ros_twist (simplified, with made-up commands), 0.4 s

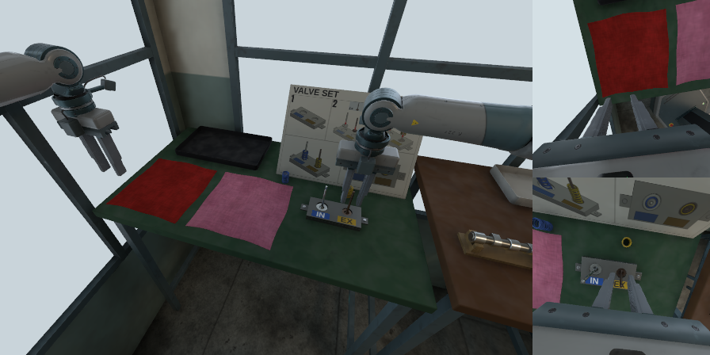R 520 -349 70, 0 0 -100, -50 -87 0, 30. L 710 272 143, 0 0 -100, -53 -85 0, 44. Base. Head -13 41. Camera 138 -20 533, 74 -17 -65, -23 -97 0

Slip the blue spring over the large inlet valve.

right_twist: {linear: {x: 0.085, y: 0.063, z: 0.116}, angular: {x: 0.00, y: -0.02, z: -0.02}}
right_gripper: {position: 0.040}
left_twist: {linear: {x: 0.000, y: 0.000, z: 0.000}, angular: {x: 0.00, y: 0.00, z: 0.00}}
left_gripper: {position: 0.044}
cmd_vel: {linear: {x: 0.000, y: 0.000}, angular: {z: 0.000}}
head: {pan: 0.00, tilt: 0.00}
